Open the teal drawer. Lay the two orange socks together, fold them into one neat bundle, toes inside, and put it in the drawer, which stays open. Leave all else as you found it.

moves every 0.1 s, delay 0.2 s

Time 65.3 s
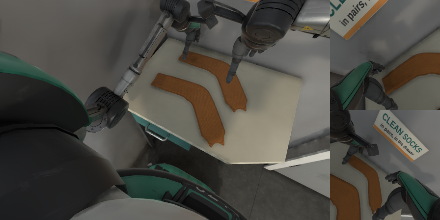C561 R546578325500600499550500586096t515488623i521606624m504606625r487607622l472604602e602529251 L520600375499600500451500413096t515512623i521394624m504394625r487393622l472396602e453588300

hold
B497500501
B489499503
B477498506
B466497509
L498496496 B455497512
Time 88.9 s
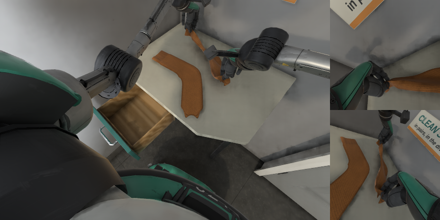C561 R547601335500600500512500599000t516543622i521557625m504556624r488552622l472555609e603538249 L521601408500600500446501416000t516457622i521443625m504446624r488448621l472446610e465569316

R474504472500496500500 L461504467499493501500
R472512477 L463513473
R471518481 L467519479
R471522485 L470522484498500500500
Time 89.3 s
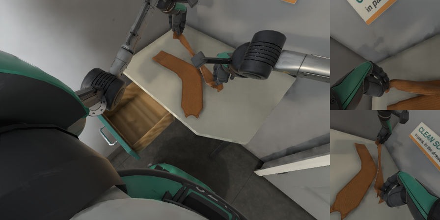C561 R537597324500600501508499600000t516543622i521557625m504556624r488552622l472555609e604537249 L507597395500600501453501412000t516457622i521443625m504446624r488449621l472446610e451581309

R474523487 L473523487
R477523489 L476523489
R482522491 L481523491
R486522494 L486523493
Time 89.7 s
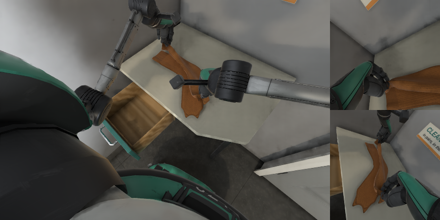C561 R526605317500600500507500600000t516543622i521557625m504556624r488552622l472555609e599542253 L494605388500600500454500411000t516457622i521443625m504446624r488449621l472446610e441587300

R491519496 L491521495
R494517497 L494517497
R496511498t500505498i499494498r500501500 L497511498t500494498i499506498m500501500r500499500l500499500
Rt500499500i500498499m500501500r500504500l500503500 Lt500501500i500502499m500498500r499495500l500496500
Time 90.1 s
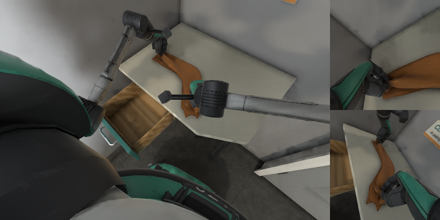C561 R520614315501600500507500600000t516543622i521557625m504556624r488552622l472555609e595547255 L488614385500600500454500411000t516457622i521443625m504446624r488449621l472446610e436590294

Rt499493502i500502500m500503501r500507500l500506500 Lt499508502i500498500m500495501r500492500l500494500
Rt499491502i500503501m500503501r500506500l500506500 Lt499509502i500497500m500494501r500492500l500494500
Rt500492502r500504500l500504500 Lt499509502i500496501m500494502l501494500
Rt500496501 Lt500504501i500498501m500497502r500499500l501497500
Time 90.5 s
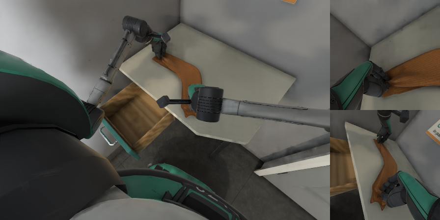C561 R518617314500600500507500600001t515541622i521557624m504557624r488556622l472558609e594548256 L487616385500600500454500411001t516459623i521443625m504444624r487444621l472443610e435590293

Rt500494500i500505500m500506500r500506500l500506500 Lt500506500i500492501m500491501r500495500l500494500
Rt500495500 Lt500506500i500489500m500489500r500493500l500493500
Li500489500m500489500
Li500492500m501493501
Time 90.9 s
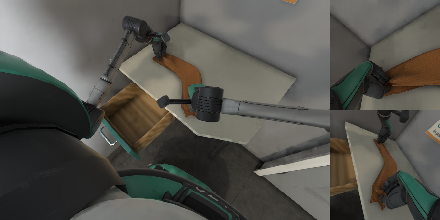C561 R518617314500600500507500600013t515533624i521561626m504560625r488561622l472563609e594548256 L487616385500600500454500411013t515468625i521440625m504439625r488439621l473437610e435590293

hold
Lt500502500i500496500m500496501r500499500l500499500
Rt500495500i500505500m500505500r500505500l501505500 Lt500506500i500493500m500492500r500494500l500494500
Li500493500
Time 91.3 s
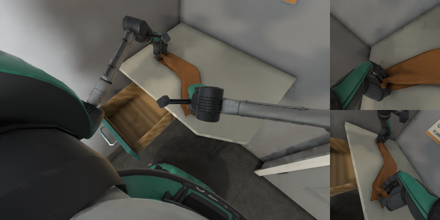C561 R519616314500600500507500600020t515529624i521564626m504565625r488565622l472567609e594548256 L487616385500600500454500411028t515472625i521430625m505430625r488433621l473431610e435590293

Rl500504500 Lm500494500
Rt500499500i500501500m500500501r499500500l500501500 Lt500503500i500497500m499496501r500498500l500498500
Rt500495500i500505500m500505500r500505500l500505500 L500501500t500507500i500493500m499492501r500494500l500494500
Rt500494500i500506500l500506500
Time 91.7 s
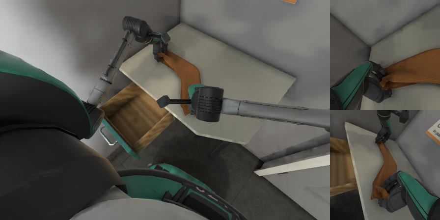C561 R519617314500600500507500600029t515525624i521569626m504569625r488570622l473572609e594548256 L487616385500600500454500411039t515478625i521423625m505423625r488427621l473425610e435590293

Lm500494500
Rm500502500r500502500
Li501500500m500499500
Li500501501m500500501
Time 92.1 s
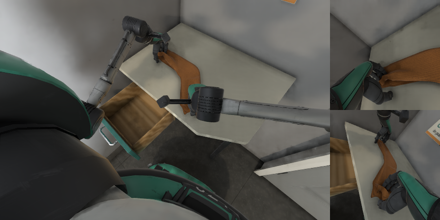C561 R519617314500600500507500600040t515519624i521575626m504574625r488575622l472577609e594548256 L487616385500600500454500411052t514484624i521417625m504417625r488422621l473420610e435590293

R500492501 L500494500i500502501m500501501
R500481502 L499482501t501499500i500499500m500498501l500499500
R501477504501500500500t500494500i500505500m500506500r500505500l500505500 L495475505500505500500t501498500i500504500m500505500r500502500l500502500
R501481505502500500500t500499500i500501500m500502500r500502500l500502500 L490475509500511500500t500498500i500505500
R501487507503500500500t500495500i500504500m500505500r500505500l500504500 L487479511500515500500t500497500m500506500r500503500l500503500
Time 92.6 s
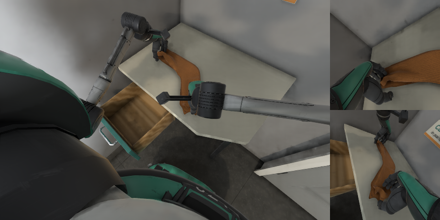C561 R518612315500600500507500600041t515519624i521575626m504575625r487576622l472578609e594547256 L487612385500600500454500411052t515484624i521418626m504417626r488421621l472419610e435590294

R500488508504500500500t501492500i500507500m500507500r500507500l500507500 L486480512500516500500t500499500i500501500m500501500r500503500l500503500
R500491507r500507500 L489485510500513500500t500495499i500502499m500501499r500502500l500501500
L494492505t500499500i500503500m500503500
R500499501 Lt500496500i500503500m500502500
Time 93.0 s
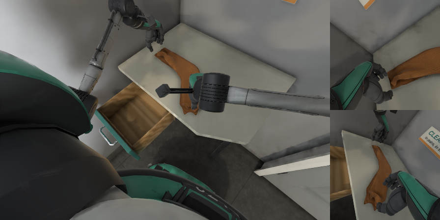C561 R519606318500600505507495600057t515511624i521582626m504583625r487583622l472586610e595544256 L482604389499600500437500422044t515482624i521423626m504423626r488425621l472423610e432585300

Ri500501500 Lt500501500m500502500
hold
R500502500
R497512504500501500500
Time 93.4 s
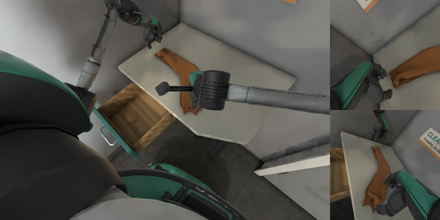C561 R519606319500600505507495600062t515508624i521585626m504585625r487586622l472588609e595543256 L481603390500600500434500425039t515479624i521426625m504425625r488425621l472423610e431583301

R495522507
R494525507500501500500
R496522505
R498518502
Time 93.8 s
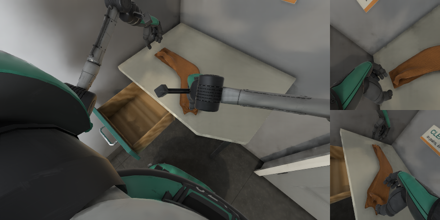C561 R518612320500600505508495600062t515508624i521585626m504585625r487586622l472588609e593546257 L481603390500600500435500424040t515481624i521426625m504425625r488425621l472423610e431583301

R499513500
R500507499
hold
R501502500500501500500t500502500
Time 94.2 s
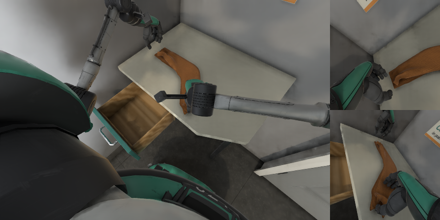C561 R517618321500600505509495600062t515508624i521585626m504585625r487586622l472588609e590549258 L481603390500600500435500424040t515481624i521426625m504425625r488425621l472423610e431583301

Rt500506500i500496500m500495500r500495500l500496500
hold
Rt500506500i500496500m500495500r500495500l500496500
Ri500499500m500499500r500495500l500495500
Rt500510500i500495500m500498500
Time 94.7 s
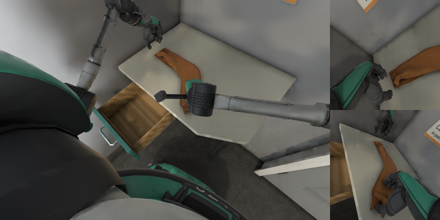C561 R517618321500600505509495599057t515510624i521583626m504582625r487582622l472584610e590550258 L481603390500600500435500424040t515481624i521426625m504425625r488425621l472423610e431583301

Rt501517498i500492499m500496499r500497500l500497500
Rt501518498i500490499m500494499r500498500l500498500
Rt501514497i500490498m500493499r500495500l500495500
Rt500509498i500491499m500493500r500494500l500494500
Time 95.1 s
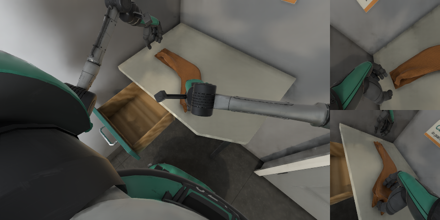C561 R517618321500600505509495599044t515520624i521578625m504580625r487577622l472579610e590550258 L481603390500600500435500424040t515481624i521426625m504425625r488425621l472423610e431583301

Rt500507499i500493499m500493500r500494500l500494500
Rt500505499i500494500m500495500r500495500l500495500
Rt500505499i500495499m500495500r500495500l500495500
R500501499t500505499i500495499m500495500r500495500l500495500
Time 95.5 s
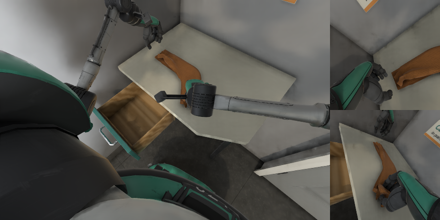C561 R517618322500600506509494599020t516535621i521568624m504571624r488571622l472573610e590550258 L481603390500600500435500424040t515481624i521426625m504425625r488425621l472423610e431583301

Ri500495499
Rt500503500m500497500r500497500l500497500
R500500499t500503500i499496500m500497500r500497500l500497500
R500497499t500504499m500497500r500497500
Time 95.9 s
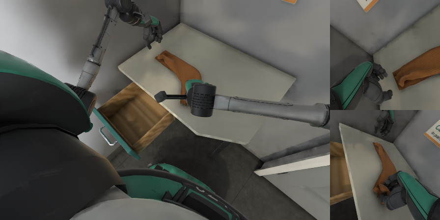C561 R517618322501600506509494599009t516540620i521562623m504565624r488564622l472567610e590550258 L481603390500600500435500424040t515481624i521426625m504425625r488425621l472423610e431583301

R500493500t500504499i500495500m500497500r500497500l501497500
R501485502t500505499i500495499m500497500r500497500l501497500
R501478504i500495499m500497500
R501475506t500507498i500495499m500497500r500498500l500497500
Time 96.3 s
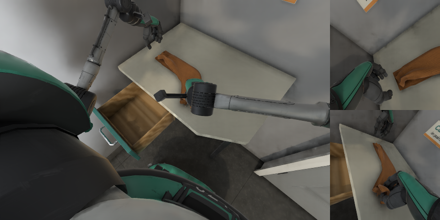C561 R517617321500600505509495599005t516541621i521560624m504562624r488561622l472563610e590549258 L481603390500600500435500424040t515481624i521426625m504425625r488425621l472423610e431583301

R500477505i500494499m500497500r500498500
R500485503t501508497m500496499r500497500l500498500
Ri500493498l500498500
Rt501509497m500496499r500498500
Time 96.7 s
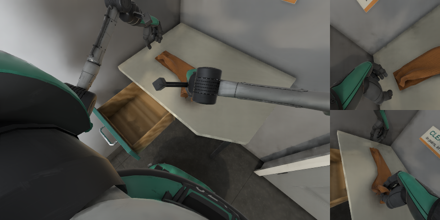C561 R517607323500600505510495599004t516541622i521559625m504560625r488558622l473560610e591545259 L481603390500600500435500424040t515481624i521426625m504425625r488425621l472423610e431583301

hold
Ri499493498l500499500
Ri499492498r500499500
Rt500510497
Rm500496499r500499500l500499500
Ri500492497r500499500
Rt501511496i500491497m501495498r500498500l500498500
hold
Ri499491497
hold
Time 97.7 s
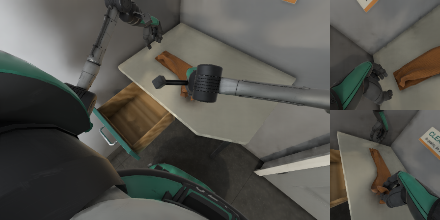C561 R517607324500600505510495599003t516541623i522559625m504558625r487554622l472555610e591544259 L481603390500600500435500424040t515481624i521426625m504425625r488425621l472423610e431583301

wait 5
R501491507500496500500
R501483515500493500500
R502477524500489500500e501489502
R500476529500486500500
R500481534498484499500
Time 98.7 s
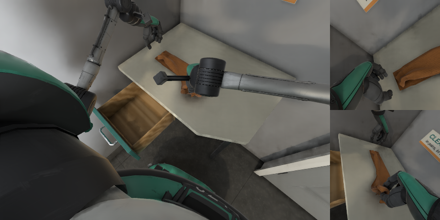C561 R517604327500600505505495600002t516541623i521559625m505558625r487553622l472555610e591542259 L481603390500600500435500424040t515481624i521426625m504425625r488425621l472423610e431583301

R498487537497483499500
R495495537497482500500
R491501537498483501500
R487510535499485500500
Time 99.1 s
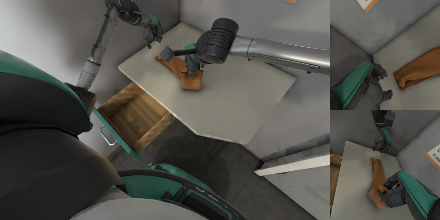C561 R517596339501600502484498599002t517541623i521559625m505558625r487553622l472555610e589537262 L481603390500600500435500424040t515481624i521426625m504425625r488425621l472423610e431583301

R485518532500487500500
R485524526501490500500
R488527521501493500500
R491528514501495500500
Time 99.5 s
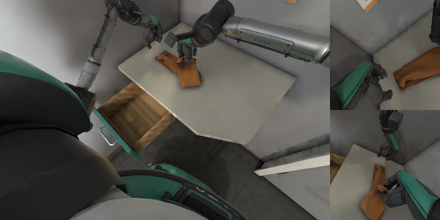C561 R513599354500600499463501593002t517541623i521559625m505558625r487553622l472555610e577539268 L481603390500600500435500424040t515481624i521426625m504425625r488425621l472423610e431583301

R494527509
R496523505
R498518503500500500500m500496499
Rt499506498i500494498m500498500r500502500l500502500
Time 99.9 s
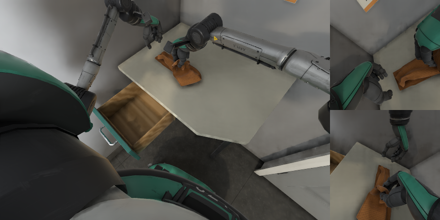C561 R509610360500600500455500589002t517541623i521559625m505557625r487553622l472555610e567545270 L481603390500600500435500424040t515481624i521426625m504425625r488425621l472423610e431583301

R500503500t498497500i500499499m500502500r500507500l500506500
R500500499t498491502i500503500m500505500r500508499l499509500
Rt498490502i500504500m500505500r500507500l500508500
Rt498492501r500504500
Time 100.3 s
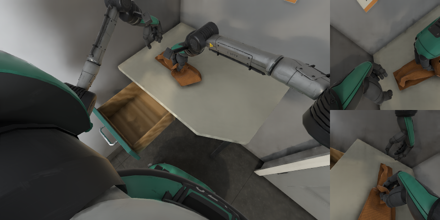C561 R508614361500600500455500589004t517540623i521559625m504558625r487556622l472557610e564548270 L481603390500600500435500424040t515481624i521426625m504425625r488425621l472423610e431583301

Rt499497500
hold
Rt500498500i500502500m500503500r500503500l500503500
Rt500492500i500508500m500508500r500508500l500508500
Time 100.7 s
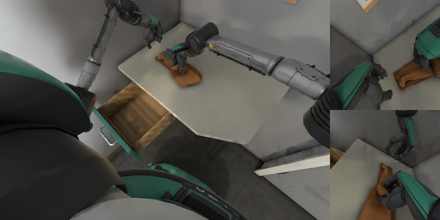C561 R508614361500600500455500589017t515530624i521563625m504563625r487563622l472565610e565548270 L481603390500600500435500424040t515481624i521426625m504425625r488425621l472423610e431583301

Rr500508500
Rm500505500
hold
hold
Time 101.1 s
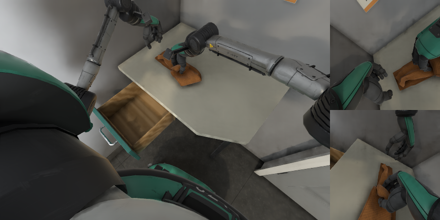C561 R508614361500600500455500589031t515524624i521570625m504570625r487571622l472573610e565548270 L481603390500600500435500424040t515481624i521426625m504425625r488425621l472423610e431583301

R500498500
R501489499
R502479498
R505469495
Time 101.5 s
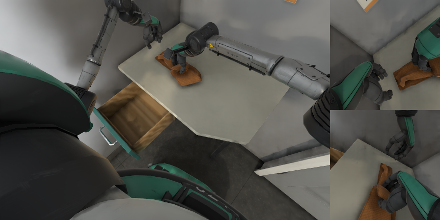C561 R508614361500600500455500589033t515523624i521571625m504571625r487572622l472573610e565548270 L481603390500600500435500424040t515481624i521426625m504425625r488425621l472423610e431583301

R509466489
R520470480500503500500
R531479471500507500500
R539488465500509500500
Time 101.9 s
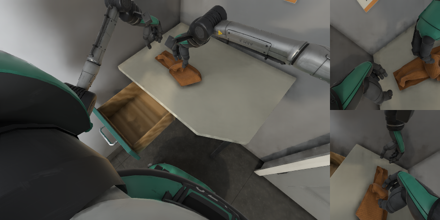C561 R511602358500600500456500590033t515523624i521571625m504571625r487572622l472573610e571542270 L481603390500600500435500424040t515481624i521426625m504425625r488425621l472423610e431583301

R541493463499509500500
R541495463499508500500
R541495464499508500500
R541496463499509500500
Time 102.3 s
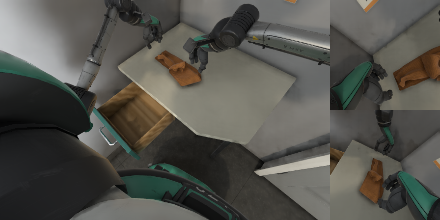C561 R526597345500600501467499594033t515523624i521571625m504571625r487572622l472573610e590537261 L481603390500600500435500424040t515481624i521426625m504425625r488425621l472423610e431583301

R541496463499509500500
R541496463499508500500
R541496463499508500500
R541496463499509500500
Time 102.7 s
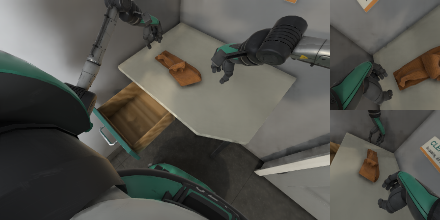C561 R542595330500600501478499598033t515523624i521571625m504571625r487572622l472573610e606535247 L481603390500600500435500424040t515481624i521426625m504425625r488425621l472423610e431583301

R542496463499509499500
R542496463499508499500
R540497464499508500500
R535497469499507500500
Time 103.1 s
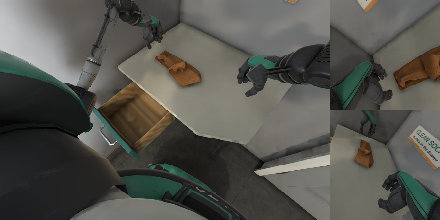C561 R559593315500600501490499600033t515523624i521571625m504571625r487572622l472573610e616533229 L481603390500600500435500424040t515481624i521426625m504425625r488425621l472423610e431583301

R527498475499506500500
R516499486
hold
hold
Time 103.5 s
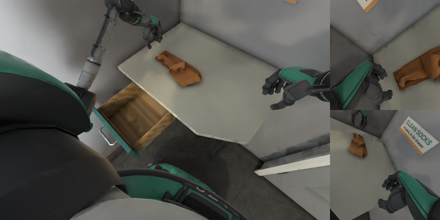C561 R572592304500600501500499600033t515523624i521571625m504571625r487572622l472573610e621532211 L481603390500600500435500424040t515481624i521426625m504425625r488425621l472423610e431583302

hold
hold
L510510494500505500500
L520521489500509500500
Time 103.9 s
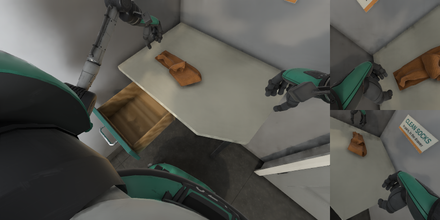C561 R572592303500600500499500600033t515523624i521571625m504571625r487572622l472573610e621532208 L481603390500600500435500424040t515481624i521426625m504425625r488425621l472423610e431583301

L524528487500510500500
L521526489500509499500
L513522493500506499500
L505518496
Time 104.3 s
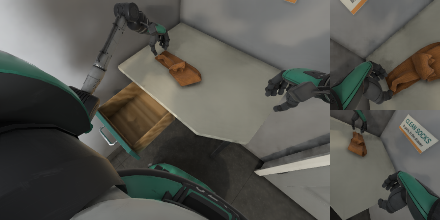C561 R572592303500600500500500600033t515523624i521571625m504571625r487572622l472573610e621532209 L488611386499600500427500432040t515481624i521426625m504425625r488425621l472423610e433585300

L501510499
L500504500
Li500499500
R500500500 Lt500498500i500502500m500502500r500502500l500501500
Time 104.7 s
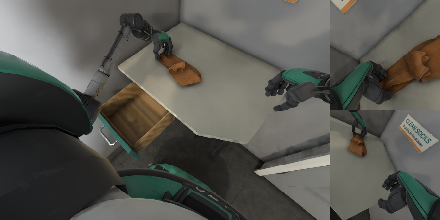C561 R572592303500600500499500600033t515523624i521571625m504571625r487572622l472573610e621532209 L491617385500600500424500435040t515481624i521426625m504426625r488425621l472423610e434587298

Lt500497500i500501500m500501500r500506500l500506500
Lt501491499i500505500m500502500
Lt501485497i500508499m500504499r500504500l500505500
Lt501484496i500509498m500505499r500503500l500503500
Lt501488497i500508498m500505499r500503500l500504500
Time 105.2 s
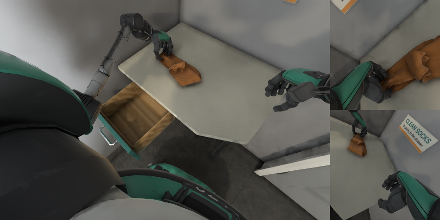C561 R572592303500600500499500600033t515523624i521571625m504571625r487572622l472573610e621532209 L491617385501600500424501435032t516475624i521429625m504427625r488431621l472428610e434587298

Li500506499m500504500r500504500l500504500
Lt500496500m500504500l500504500
Lt500497500i500504500m500503500r500503500
Lt500497500i500504500m500503500r500503500l500503500
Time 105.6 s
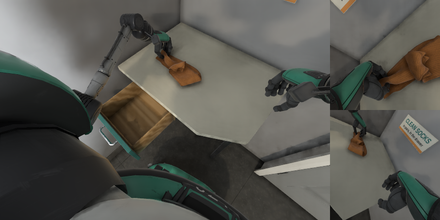C561 R572592303500600500499500600033t515523624i521571625m504571625r487572622l472573610e621532209 L491617385501600500424500435010t517461620i521438623m504434624r488435621l472433610e434587298

Lt500496499i500505500m500503500r500504500l500503500
Lt500496499m500503500l500503500
Lt500495499i500505499m500503500r500503500l500503500
L499498499t500494499i500505499m500503500r500503500l500503500
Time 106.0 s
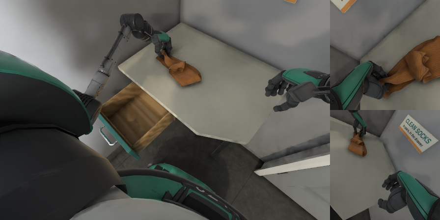C561 R572592303500600500500500600033t515523624i521571625m504571625r487572622l472573610e621532209 L491617385501600500424500435005t517459621i521441624m504437624r488439621l472437610e434587298

L500493499501500501500t500494498i499506498m500503499r500503500l501503500
L502485497504500504500t500493497m500503499r500503500l501503500
L506477494508500508500i499507498m500503499
L507473491511500510500i500507498
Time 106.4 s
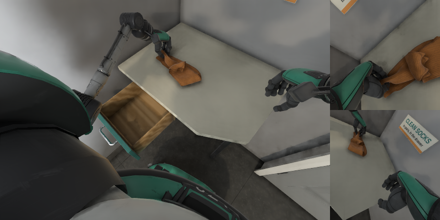C561 R572592303500600500499500600033t515523624i521571625m504571625r487572622l472573610e621532208 L491615384500600501424500435003t517458621i521441624m504440624r488443621l472440610e434587298

L507475491511500509500t500493498
L504484495507500506500m500502500
Li500507498r500501500l500501500
Lt500492497m500503499
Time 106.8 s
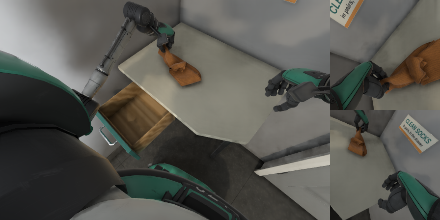C561 R572592303500600500499500600033t515523624i521571625m504571625r487572622l472573610e621532209 L493605382487598515424500435002t516458622i521442624m504441624r488444621l473442610e432586298

L500500500t500491497i500508498r500501500
Lr500501500l500501500
L501498498501500500500m500503499
L504496495504500503500i499509497r500501500l500501500
L507493492507500506500t500490496m501504499r500501500
